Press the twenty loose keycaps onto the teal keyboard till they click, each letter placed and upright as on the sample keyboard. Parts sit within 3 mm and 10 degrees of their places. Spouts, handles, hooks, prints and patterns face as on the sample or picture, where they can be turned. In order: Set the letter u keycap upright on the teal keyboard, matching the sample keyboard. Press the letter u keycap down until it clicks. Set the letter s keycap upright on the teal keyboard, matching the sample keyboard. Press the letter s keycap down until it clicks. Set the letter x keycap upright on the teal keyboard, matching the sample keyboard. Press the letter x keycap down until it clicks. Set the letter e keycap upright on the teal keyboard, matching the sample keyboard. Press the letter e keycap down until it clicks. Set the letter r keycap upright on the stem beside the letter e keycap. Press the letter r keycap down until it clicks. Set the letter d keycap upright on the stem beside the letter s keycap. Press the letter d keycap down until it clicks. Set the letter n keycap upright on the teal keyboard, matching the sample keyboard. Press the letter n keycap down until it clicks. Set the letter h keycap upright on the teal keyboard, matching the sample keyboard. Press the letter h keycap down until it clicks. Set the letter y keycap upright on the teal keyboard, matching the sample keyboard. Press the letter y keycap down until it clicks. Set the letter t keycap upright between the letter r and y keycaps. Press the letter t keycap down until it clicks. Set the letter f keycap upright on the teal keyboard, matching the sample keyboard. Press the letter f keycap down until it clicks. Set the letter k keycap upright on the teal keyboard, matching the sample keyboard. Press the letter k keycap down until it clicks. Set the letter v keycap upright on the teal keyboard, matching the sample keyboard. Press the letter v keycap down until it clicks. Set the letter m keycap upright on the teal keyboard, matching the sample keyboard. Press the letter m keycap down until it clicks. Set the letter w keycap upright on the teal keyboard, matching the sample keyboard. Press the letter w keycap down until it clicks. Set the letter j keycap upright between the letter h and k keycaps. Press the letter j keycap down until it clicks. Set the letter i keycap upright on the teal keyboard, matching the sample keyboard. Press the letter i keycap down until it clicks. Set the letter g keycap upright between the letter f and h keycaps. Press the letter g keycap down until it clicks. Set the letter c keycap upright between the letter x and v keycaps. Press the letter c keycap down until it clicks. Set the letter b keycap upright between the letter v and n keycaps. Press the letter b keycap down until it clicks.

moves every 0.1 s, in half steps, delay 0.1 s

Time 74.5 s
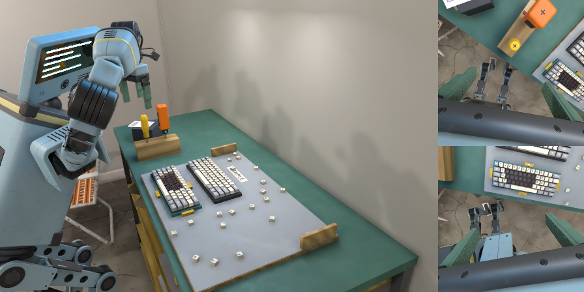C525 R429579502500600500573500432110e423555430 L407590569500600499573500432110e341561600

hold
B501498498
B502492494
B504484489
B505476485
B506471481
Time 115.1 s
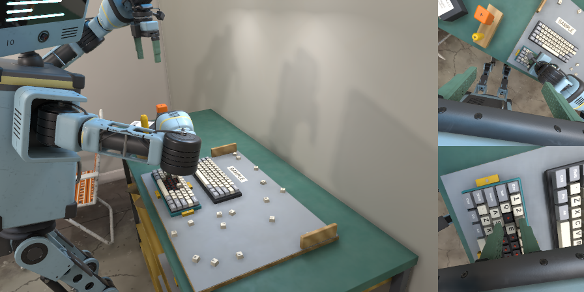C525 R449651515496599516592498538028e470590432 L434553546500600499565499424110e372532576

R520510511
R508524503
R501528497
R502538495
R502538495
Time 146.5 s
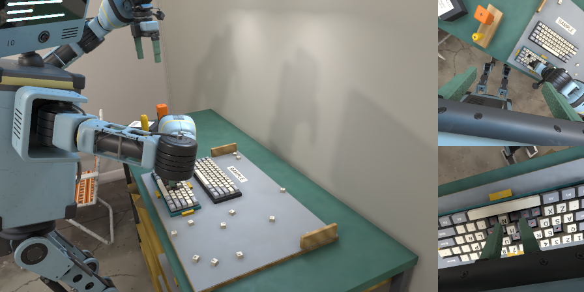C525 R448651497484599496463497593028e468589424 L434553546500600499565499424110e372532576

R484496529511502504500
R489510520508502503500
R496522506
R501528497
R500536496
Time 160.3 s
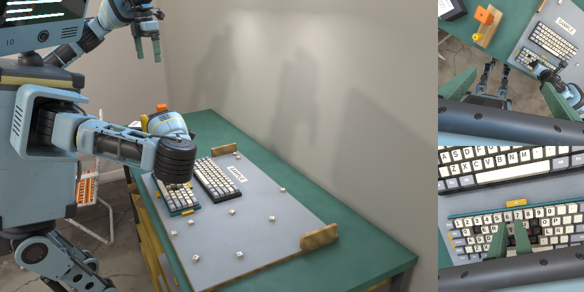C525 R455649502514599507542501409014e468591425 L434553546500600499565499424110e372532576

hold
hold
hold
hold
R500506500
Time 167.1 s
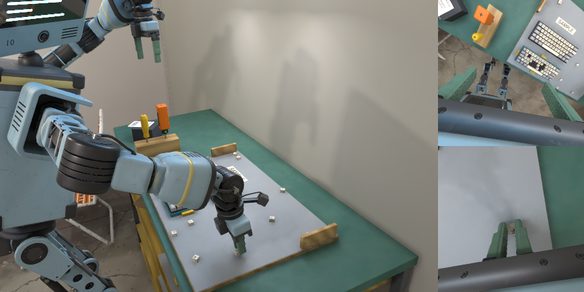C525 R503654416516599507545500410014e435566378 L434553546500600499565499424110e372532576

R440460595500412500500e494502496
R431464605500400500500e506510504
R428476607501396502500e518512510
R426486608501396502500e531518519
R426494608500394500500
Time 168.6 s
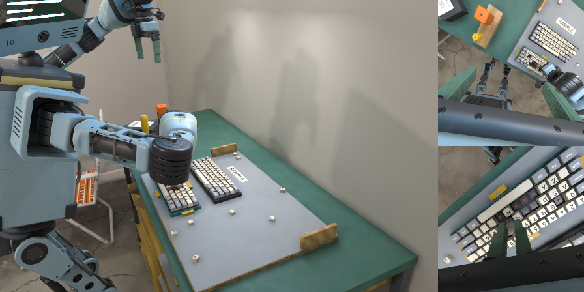C525 R450647495483599499493500600014e467588420 L434553546500600499565500424110e372532576

R478514534500464500500
R488508516500482500500
hold
hold
R502500499
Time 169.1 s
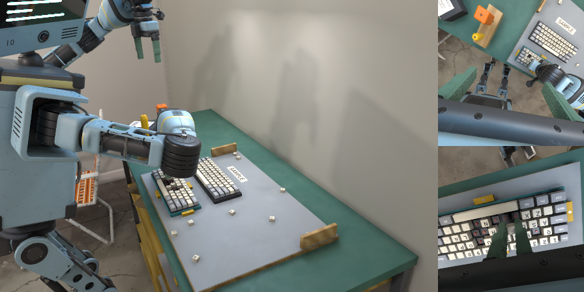C525 R444649504484599494462500592014e470592433 L434553546500600499565499424110e372532576

hold
R501504502500502500500
R503508501500504500500
R503514501
R500516500
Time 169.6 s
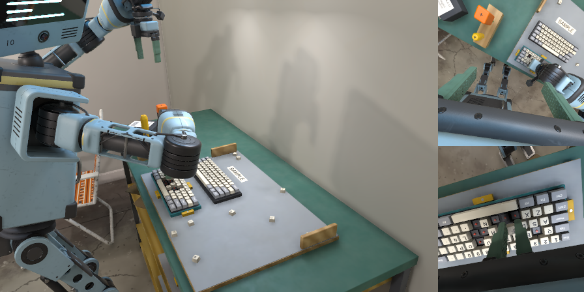C525 R445650504484599494464500593014e470593433 L434553546500600499565499424110e372532576

R498512501
hold
hold
hold
R500500500500500500514
hold
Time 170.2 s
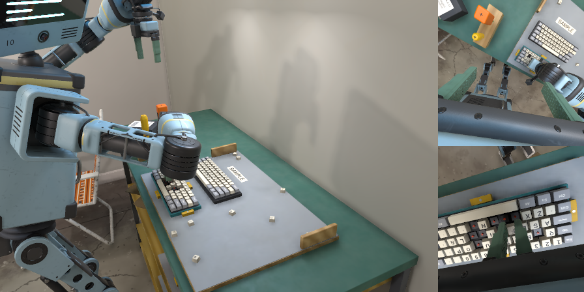C525 R445652504484599494464500593014e469594433 L434553546500600499565499424110e372532576

R499500503
hold
hold
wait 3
R498496505503500501500
R494492511505500502500
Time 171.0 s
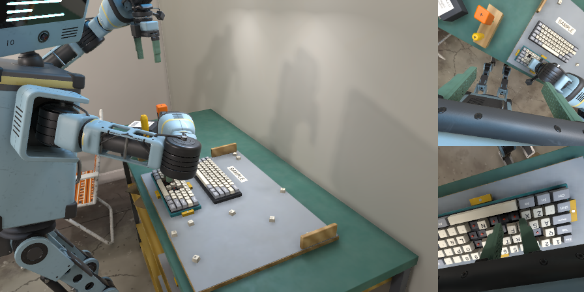C525 R444652505484599495464499593028e469594433 L434553546500600499565499424110e372532576

R489492520511502504500
R486496528513502505500
R490510518509502505500
R496524506
R501528497500500500500
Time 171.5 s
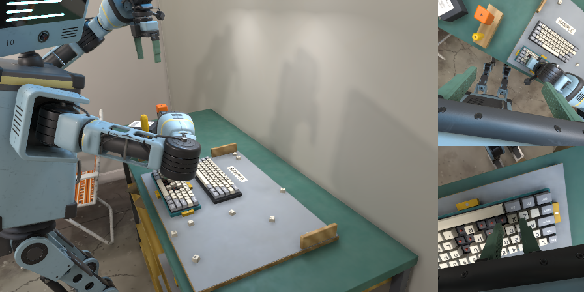C525 R442652509481598503466491593028e469595434 L434553546500600499565499424110e372532576

R500538496
R502538495
hold
hold
hold
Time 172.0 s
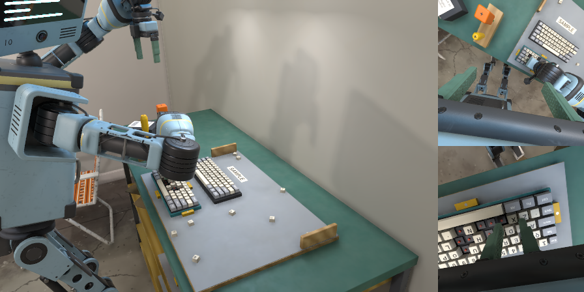C525 R442652509483598502465492593027e469595434 L434553546500600499565499424110e372532577

R501516497e500498496
R501496497
R511490491502506504500
R524486480503514501500
R541486464500524500500
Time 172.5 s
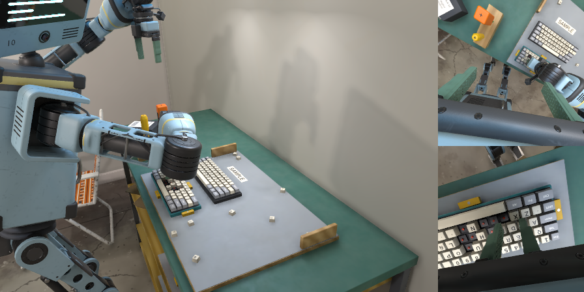C525 R444651508481598502469492595028e469594433 L435553546500600499565499424110e372532577

R556488449497532499500
R572492437497542499500
R581498431498546501500
R587500426496548502500
R587500426496550500500
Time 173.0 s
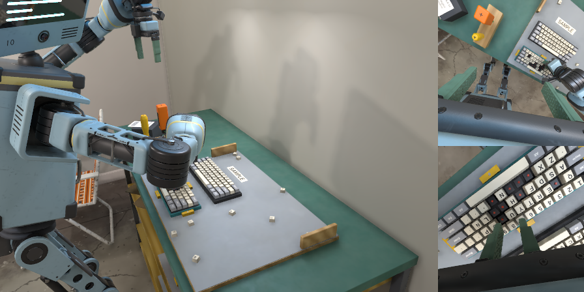C525 R462649492483598507504494600028e465588415 L434553546500600499565499424110e372532576

R586502428496550500500
R586502428496548502500
R588502428496548502500
R586504428496548500500
R578512434497544499500
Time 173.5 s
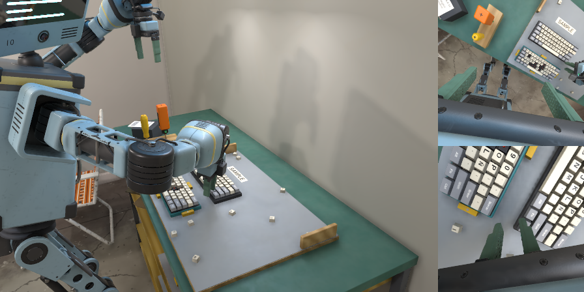C525 R486649471487599510549498587028e458582400 L434553546500600499565499424110e372532576

R567522444498536501500
R549532458498526501500
R532534474498518501500
R515530489
R504522498
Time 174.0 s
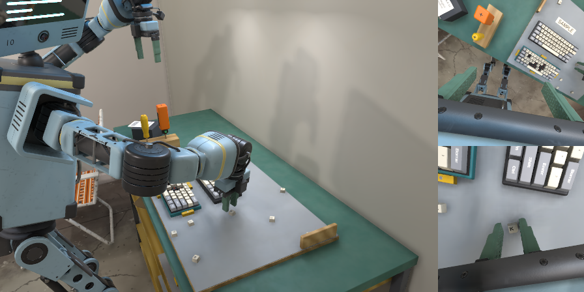C525 R500655459489599512570499571028e456582398 L434553546500600499565499424110e372532576

hold
R500504500
hold
hold
R498500501500500500482
hold
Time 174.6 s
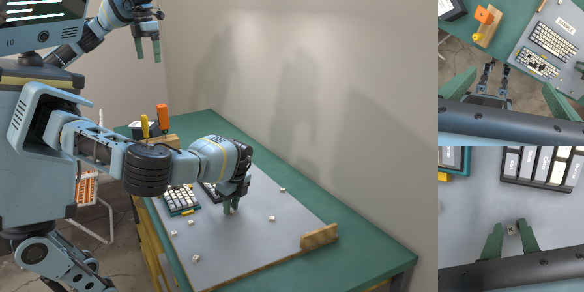C525 R500657459489599512570499571027e456582399 L434553546500600499565499424110e372532576

R500500500
hold
R499498503500502500500
R490492507500514500495
R478484514500528500500
R461474526500548500500
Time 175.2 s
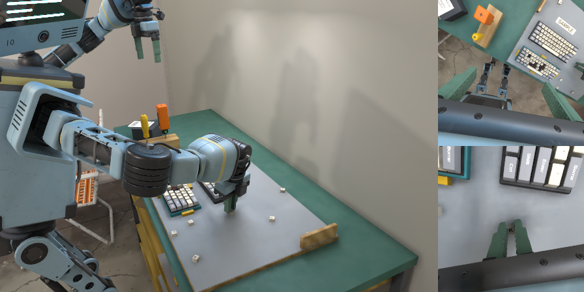C525 R499657460490599512573499568014e456582398 L434553546500600499565499424110e372532576

R448464536498566501500
R442464541498576501500
R441470540500578500500
R441476540500576500500
R442484537501576502500
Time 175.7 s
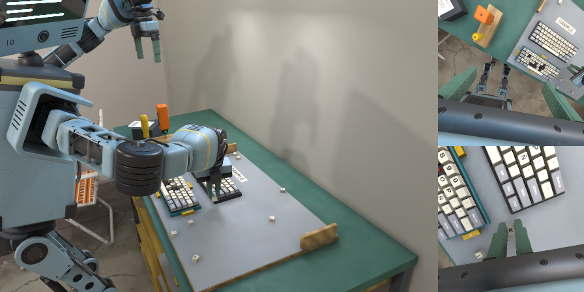C525 R486648470498599516599499515014e453579394 L434553546500600499565499424110e372532576

R442490537501576502500
R440496538501578502500e514506518
R442498537500578500500e520508526
R443500534500576500500
R440508533501576502500
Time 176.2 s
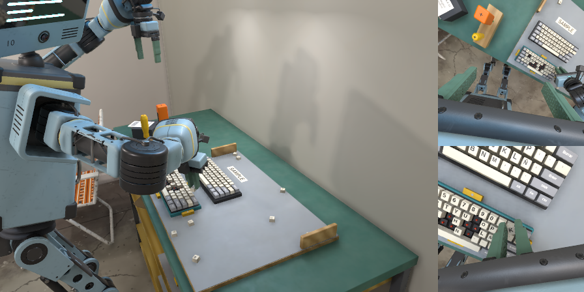C525 R468645481510599513581500441014e457581399 L434553546500600499565499424110e372532576

R440516533501576502500
R453514528502562499500
R469512518502542499500
R484508507500520500500
R495504502500506500500
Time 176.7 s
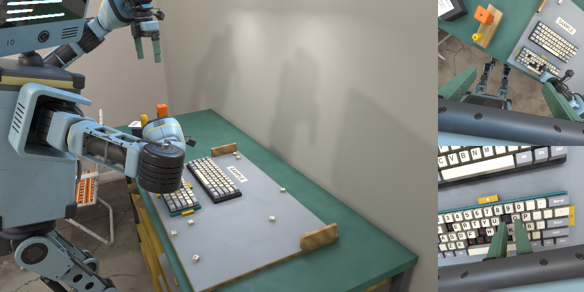C525 R456649488515599507539501408014e462588410 L434553546500600499565499424110e372532576

hold
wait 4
R502500499
hold
hold
R498506501
